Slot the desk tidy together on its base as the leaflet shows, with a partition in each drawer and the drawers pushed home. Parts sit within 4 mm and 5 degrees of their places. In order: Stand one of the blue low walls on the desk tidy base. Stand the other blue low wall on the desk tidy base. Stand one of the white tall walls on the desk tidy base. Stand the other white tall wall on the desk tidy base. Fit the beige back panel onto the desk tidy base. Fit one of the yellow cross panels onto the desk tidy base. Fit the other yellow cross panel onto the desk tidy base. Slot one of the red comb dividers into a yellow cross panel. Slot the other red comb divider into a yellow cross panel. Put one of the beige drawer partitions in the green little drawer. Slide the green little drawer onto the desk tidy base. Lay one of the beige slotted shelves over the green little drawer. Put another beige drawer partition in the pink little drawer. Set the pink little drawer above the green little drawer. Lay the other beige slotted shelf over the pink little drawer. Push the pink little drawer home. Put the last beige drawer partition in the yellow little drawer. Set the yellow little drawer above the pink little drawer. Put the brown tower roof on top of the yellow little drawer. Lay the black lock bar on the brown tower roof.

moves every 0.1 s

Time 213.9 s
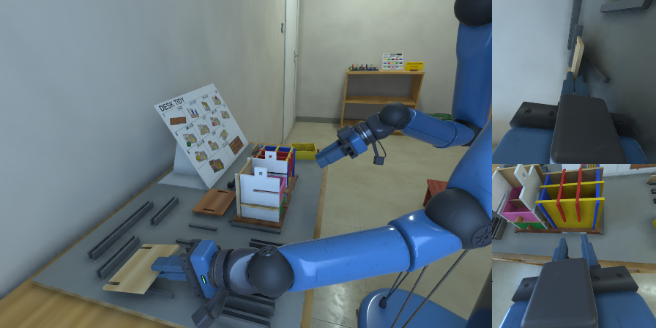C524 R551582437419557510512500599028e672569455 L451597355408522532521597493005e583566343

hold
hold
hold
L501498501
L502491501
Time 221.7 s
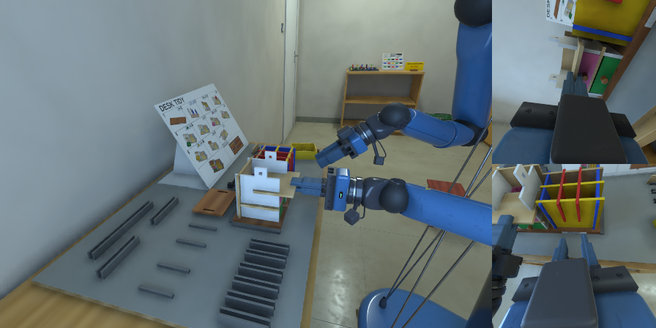C524 R551582437419557510512500599028e672569455 L525581404405500532500600500005e633568326

L496500501
L498500500
L498500501
hold
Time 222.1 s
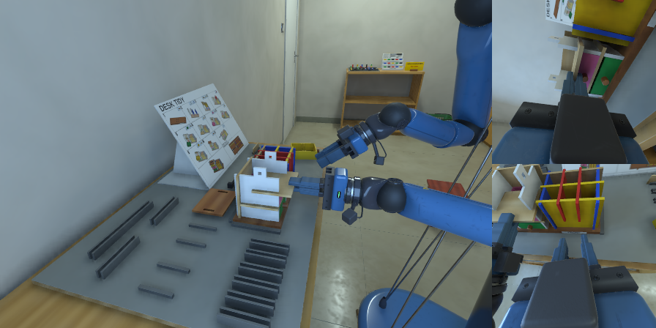C524 R551582437419557510512500599028e672569455 L524581404405500532500600500005e633568327

hold
hold
hold
L503500499
L507500498
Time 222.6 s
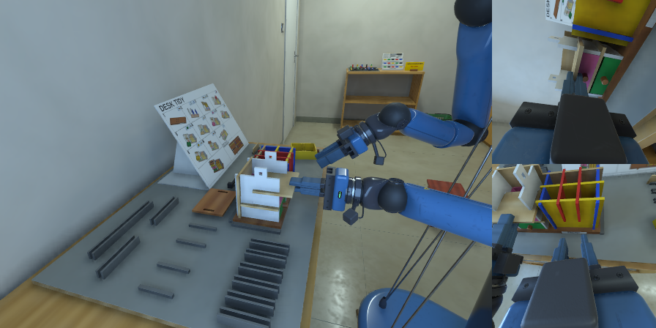C524 R551582437419557510512500599028e672569455 L525581404405500532500600500005e633568326

L506499498
L503499499
hold
L501500500
